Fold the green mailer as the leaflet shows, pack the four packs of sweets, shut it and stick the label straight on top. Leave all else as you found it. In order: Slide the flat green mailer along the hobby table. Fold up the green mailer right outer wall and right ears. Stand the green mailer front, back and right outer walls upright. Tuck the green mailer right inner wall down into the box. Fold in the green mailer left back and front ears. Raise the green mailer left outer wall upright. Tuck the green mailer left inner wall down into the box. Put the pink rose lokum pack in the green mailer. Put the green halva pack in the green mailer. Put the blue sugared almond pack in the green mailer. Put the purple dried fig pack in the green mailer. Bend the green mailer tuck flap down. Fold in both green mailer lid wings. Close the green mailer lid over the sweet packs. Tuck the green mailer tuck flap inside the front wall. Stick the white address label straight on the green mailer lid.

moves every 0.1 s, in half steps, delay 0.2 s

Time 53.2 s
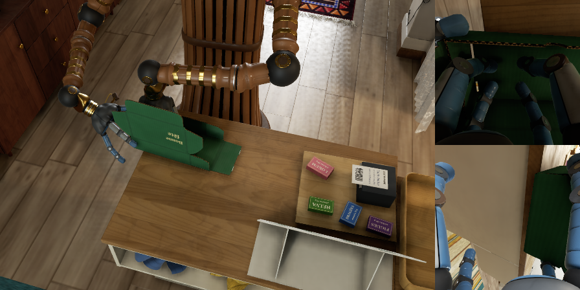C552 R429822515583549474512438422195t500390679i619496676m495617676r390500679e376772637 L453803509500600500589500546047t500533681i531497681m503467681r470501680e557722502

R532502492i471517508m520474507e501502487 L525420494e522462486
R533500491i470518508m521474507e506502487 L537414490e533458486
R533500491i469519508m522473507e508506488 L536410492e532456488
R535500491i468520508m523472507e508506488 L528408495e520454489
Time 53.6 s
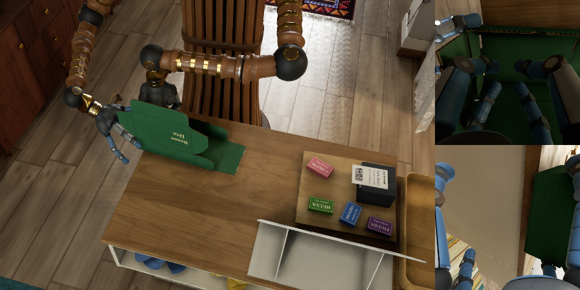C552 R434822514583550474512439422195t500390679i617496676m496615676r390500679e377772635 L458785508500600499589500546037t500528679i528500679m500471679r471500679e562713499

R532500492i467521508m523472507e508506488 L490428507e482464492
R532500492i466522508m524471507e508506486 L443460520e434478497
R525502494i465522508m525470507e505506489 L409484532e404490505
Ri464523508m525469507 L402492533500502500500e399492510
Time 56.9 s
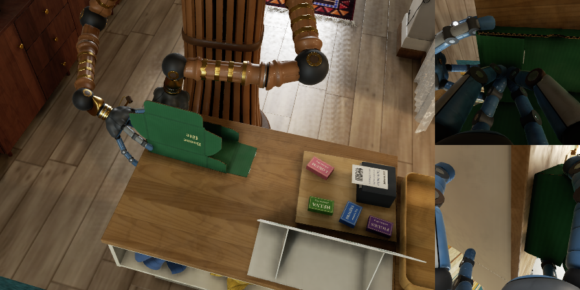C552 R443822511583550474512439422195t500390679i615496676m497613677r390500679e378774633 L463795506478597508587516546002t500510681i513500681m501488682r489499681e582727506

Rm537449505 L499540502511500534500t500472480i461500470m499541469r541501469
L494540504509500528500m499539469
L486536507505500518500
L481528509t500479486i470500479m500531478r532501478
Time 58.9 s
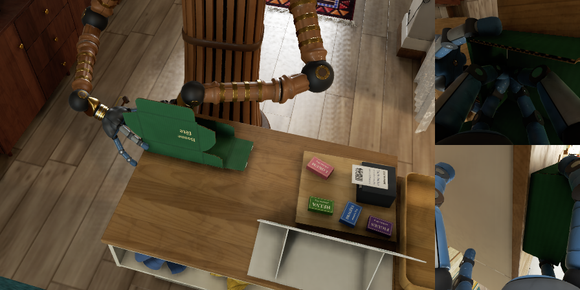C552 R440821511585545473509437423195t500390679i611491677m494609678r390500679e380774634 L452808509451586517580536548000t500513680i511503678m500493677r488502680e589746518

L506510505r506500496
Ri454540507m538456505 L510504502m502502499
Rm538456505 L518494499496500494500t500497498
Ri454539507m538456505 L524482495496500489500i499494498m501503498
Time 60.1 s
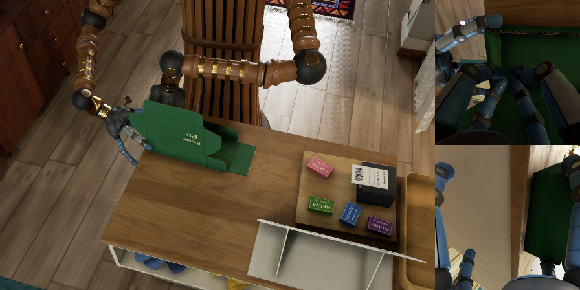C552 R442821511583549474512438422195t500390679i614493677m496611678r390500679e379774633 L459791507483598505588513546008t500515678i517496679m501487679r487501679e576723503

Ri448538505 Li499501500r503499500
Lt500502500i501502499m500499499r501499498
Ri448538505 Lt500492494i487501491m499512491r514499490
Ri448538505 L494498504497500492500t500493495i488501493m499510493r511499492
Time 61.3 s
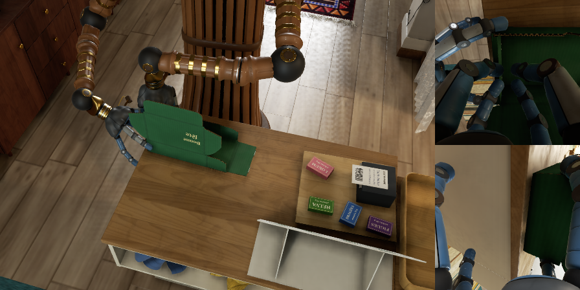C552 R442821511583549474512439422195t500390679i612492677m496611678r390500679e379774633 L454794509500600500589500545022t500521679i520499678m500479678r479501679e559718501

L504522500t500499500i501500502m501500502
L507510499501500498500e498498499
L510494498500500500500i501499503e503492497
L509476500501500503500m501500502r501499500e512490497
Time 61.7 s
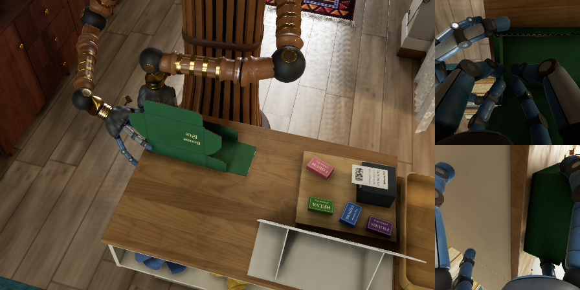C552 R442821511583549474512439422195t500390679i612492677m496611678r390500679e379774633 L454794510499600500589501545020t500520679i519500678m500481678r479501679e559719501

Rm538450503 L506458501502500505500e515486496
L532458492504500511500i499500499m500500499e554494498
L573478478506500516500e609510507
L602490469506500520500e641522522
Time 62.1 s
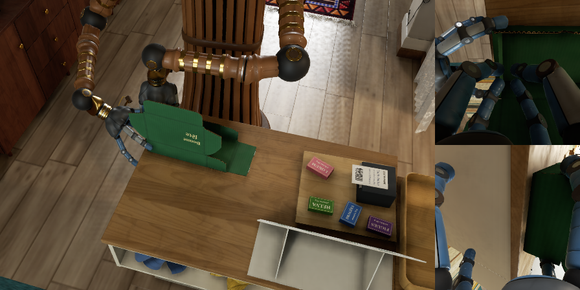C552 R442821511583549474511438422195t500390679i613492677m496610678r390500679e379774633 L457787509494600502589504545020t500520679i520500680m501480680r480500679e566717500

L611494468506500520500e647526535
L608496469507500518500e640526545
L604494468509500519500e633524555
Rm538452503 L603498465508500521500e628528566
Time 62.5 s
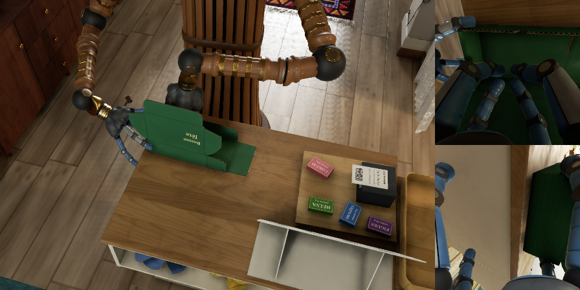C552 R442821511583549474512438422195t500390679i613492677m496610678r390500679e379774633 L479786502479598506588516546021t500520679i519500679m501480679r480500679e598722508

L604506463509500524500e621534578
L602516458512500527500
L597526454512500532500
Rm538452504 L592534451511500534500
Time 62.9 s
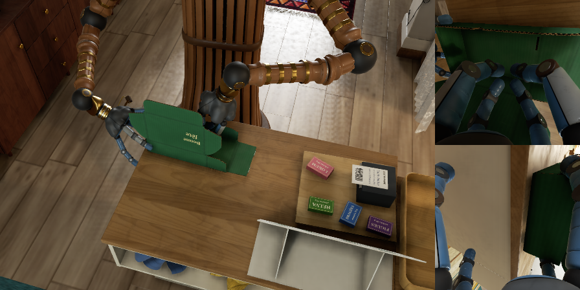C552 R442821511583549474512438422195t500390679i613492677m496610678r390500679e379774633 L501787494461591513583529547021t500520679i519500679m501480679r480500679e624729525

L588536450511500534500e544556583
Rm538453504 L585538448513500534500e523552567
L582540445512500536500e504550550
L556542433508500530500e477538512
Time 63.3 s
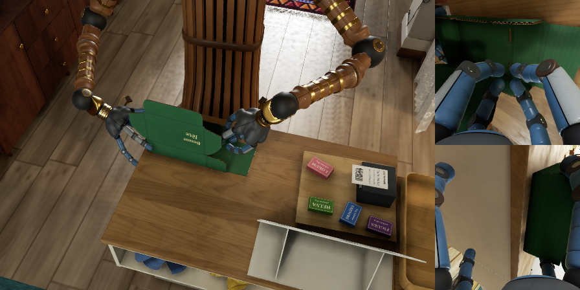C552 R442821511583549474512439422195t500390679i613492677m496610678r390500679e379774633 L520794483438576520573546551021t500520679i519500679m501480679r480500679e635742544

L515542417505500522500e448522466
L482540409506500516500e427510437
L468540409505500513500e416502427
Rm538453504 L450528440501500507500e429502444
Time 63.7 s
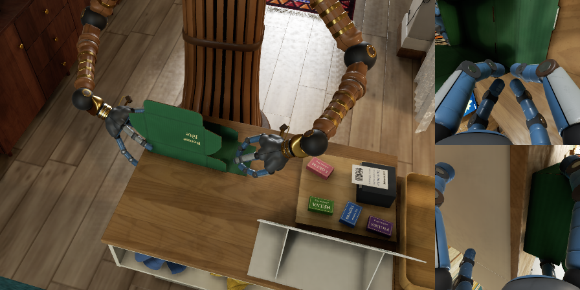C552 R442821511583549474512439422195t500390679i613492677m496610678r390500679e379774633 L526802466425561525563556554021t500520679i519500679m501480679r480500679e626748540

L427512487499498502500e451508472
L434502525498496499500e485516504
Rm538454504 L464498547498494499500e514520528
Ri449538506 L491496555498492499500
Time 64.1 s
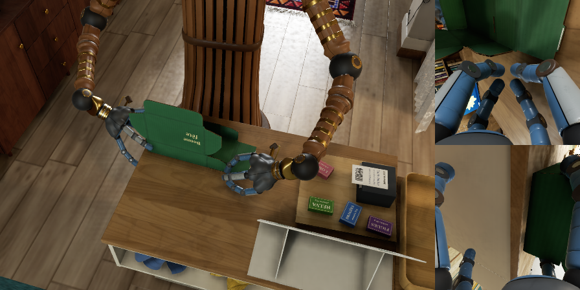C552 R442821511583549474512438422195t500390679i613492677m496610678r390500679e379774633 L513807460422557526560558555021t500520679i519500679m501480679r480500679e616750534

L506498555498490499500
L508500556500484500500
L503500556500474500500i502502500e539536583
L496500553501468498500e538534587
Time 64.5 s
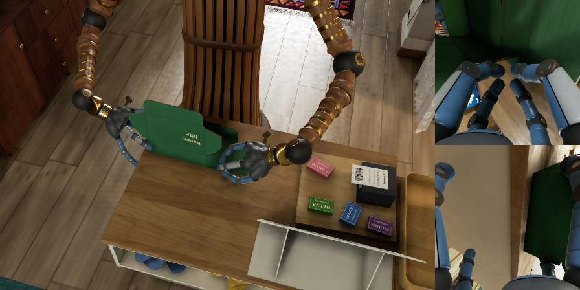C552 R442821511583549474512439422195t500390679i613492677m496610678r390500679e379774633 L513807471420558518556558560021t500520679i518499679m501480679r480500679e624757547

L490498546501464498500e529528581
L485498539500464496500i502501501e522522569
Rm538454504 L480498535500466491500i502501501e516518558
L470496533495470487500
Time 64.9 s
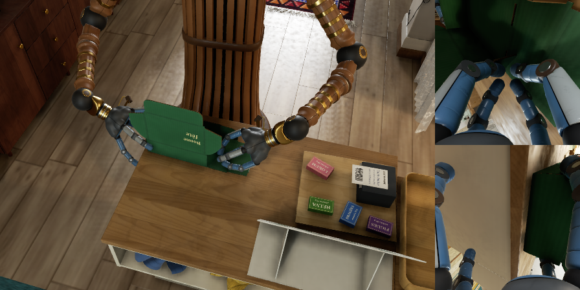C552 R442821511583549474512439422195t500390679i613492677m496610678r390500679e379774633 L511807480420560496539557573021t500520679i519500678m501480679r480500679e631763566

L459492532488476482500i502500501
L452490529485482476500
Rm538455504 L449488521484488471500
L451488511486492472500
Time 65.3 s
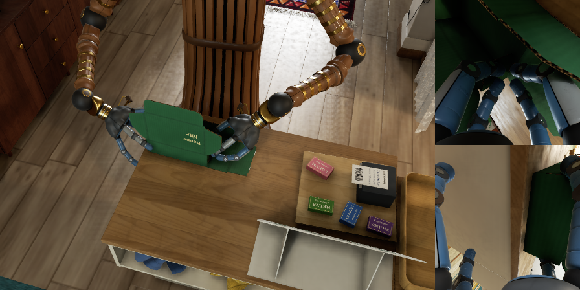C552 R442821511583549474512439422195t500390679i613492677m496610678r390500679e379774633 L503806486431568477532558575021t500520679i520501678m501480679r480500679e630766571

L455490502488494477500i501500501
L474494499493500486500i499500500
L500500500499506497500m500499501
L529506498506516507500
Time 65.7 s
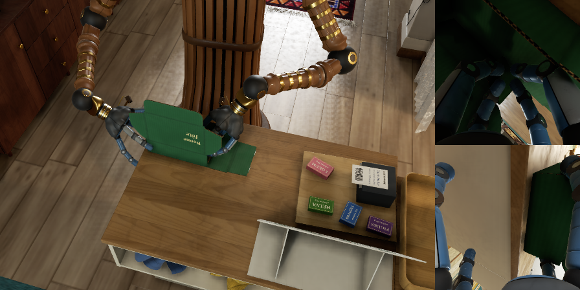C552 R442821511583549474512439422195t500390679i613492677m496610678r390500679e379774633 L495804487443576469539558572020t500520679i521501679m500481678r480500679e622768563

L553508495512524512500
Rm538455505 L567504488514530508500m500499501
L570500481514534502500
Ri450538506 L565496483512534492500i500499500e533426440
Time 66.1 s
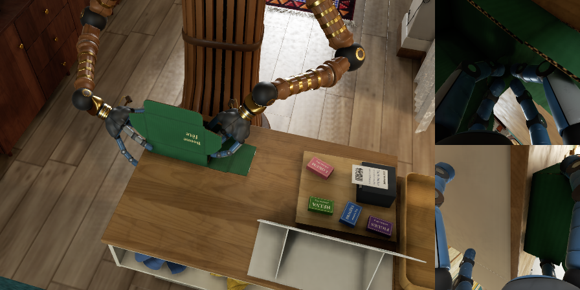C552 R442821511583549474512439422195t500390679i613492677m496611678r390500679e379774633 L504805486436575483547555569020t500520679i520501679m500480679r480500679e632760561

R502504501m538454505 L563492491508530482500
L563490502505526474500
L560490507502524470500m500501499
L558492513501524468500
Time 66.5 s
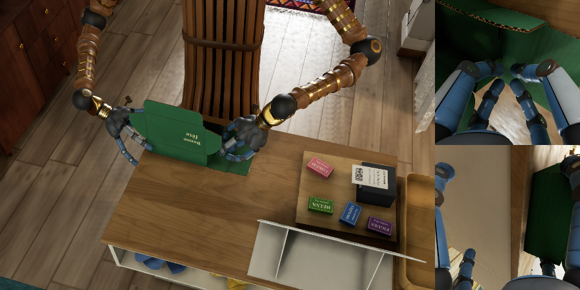C552 R442821511583549474512439422195t500390679i613493677m496611678r390500679e379774633 L518804485443582502567544560021t500520679i520500679m500480679r480500679e638745550

Rm538453504 L558492517499522467500
L554492537501518474500e517444477
L548494565501512483500e531464509
L541498584500506489500e537488539
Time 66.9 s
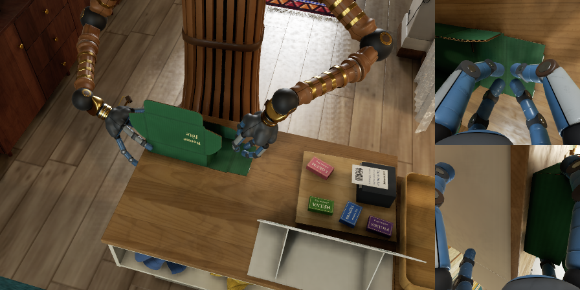C552 R442821511583549474512439422195t500390679i613492677m496611678r390500679e379774633 L531803490463592510583528548020t500520679i520500679m500481678r480500679e642732544

L533498592e540498553
L506498579e521504536
L470500557e493512501
Rm538453504 L442502536e471518472
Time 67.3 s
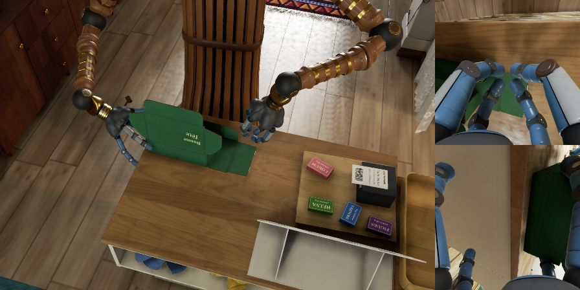C552 R442821511583549474512439422195t500390679i613492677m496611678r390500679e379774633 L537803508467594510585525546020t500520679i520500679m500481678r480500679e650731554

L433500523e463522461
Rm538453504 L445498501e462514459
L464498473e467504461
L476500456m500499501e470502465
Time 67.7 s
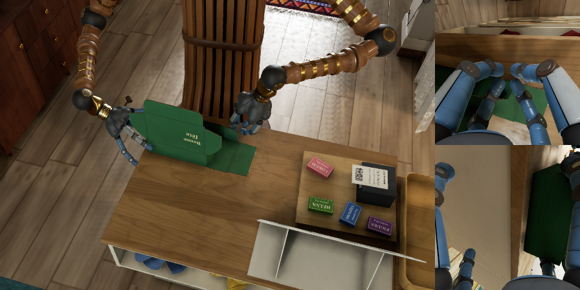C552 R442821511583549474512439422195t500390679i613492677m496611678r390500679e379774633 L525803512468594511586524546019t500520679i520500679m500481678r480500679e643734547

L478500451e472500465
L475500454m498497502e470500465
L469498457m498496502e465500465
L461500469e463502466
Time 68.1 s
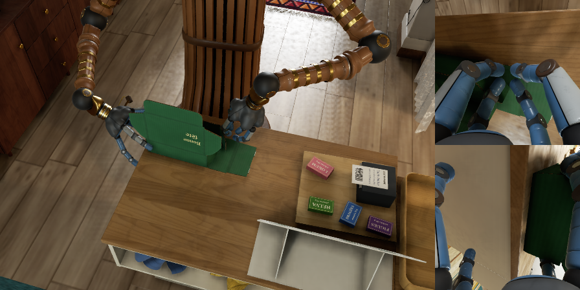C552 R442821511583549474511439422195t500390679i613492677m496611678r390500679e379774633 L520803502468594511586524546018t500520679i520500679m501482678r480500679e636734539

L453500483e460504467
Rm538452504 L449500497m500497501e461508469
L447498507m500499500e462508472
L458500512i505495502m500501499
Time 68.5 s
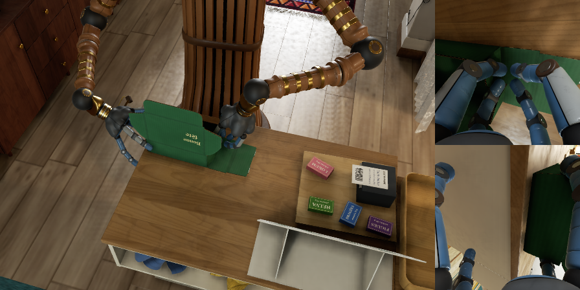C552 R442821511583549474511439422195t500390679i613492677m496611678r390500679e379774633 L511803497468594511586524546022t500520679i515504677m499479680r480500679e628735531

L481500509i506497502
Li506498502m501501499
Li505499502
Li504500502
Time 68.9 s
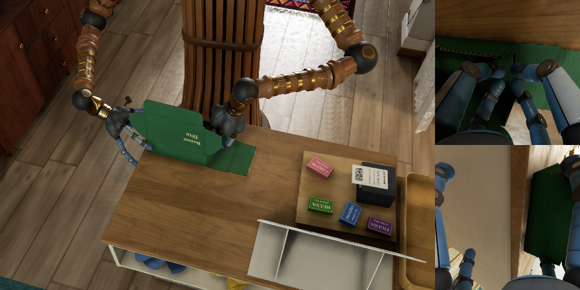C552 R442821511583549474512439422195t500390679i613492677m496611678r390500679e378774633 L505803498468594511586524546021t500520679i519498678m500480679r480500679e624735529

L489498506
L472498514i503501501
L469500515i502502501
L482500512
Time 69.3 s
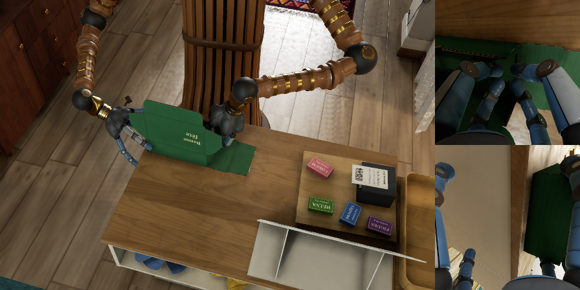C552 R442821511583549474512439422195t500390679i613492677m496611678r390500679e378774633 L502803499468594511585524546020t500520679i521498679m500480678r481500679e622736528

L512500499
L544498485i500502500
Rm538451504 L570498476e548486526
L579496476e552482530
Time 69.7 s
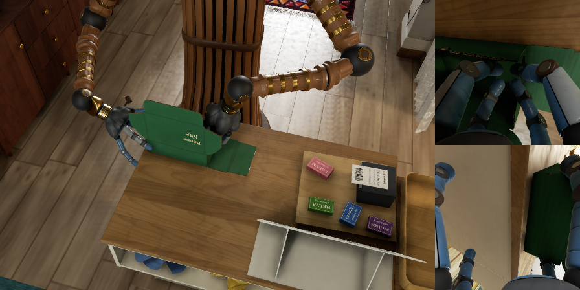C552 R442821511583549474512439422195t500390679i613492677m496611678r390500679e378774633 L504803499468594511585524546020t500520679i522499680m500480678r481500679e624736529

L581486471i499502499e549478528
L579472461i499500499e545472522
L580466455500500500500i499499499e538468517
L578464454i499499500e535466514
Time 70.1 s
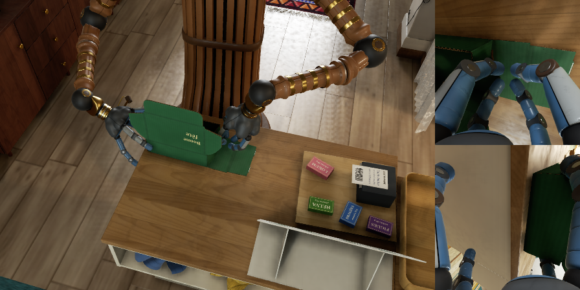C552 R442821511583549474512439422195t500390679i613492677m496611678r390500679e378774633 L521800492467594510585524546020t500520679i521501679m500480678r481500679e635731535

L557472466
L524488486
hold
L499498502
